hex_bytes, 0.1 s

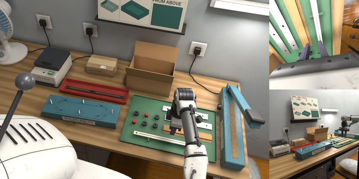R 213 868 558, -1 100 0, -22 0 -97, 30. Base. Camera 945, 4 74 67, 100 -5 0

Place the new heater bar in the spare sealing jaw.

8CC850846800800800B9F800800800
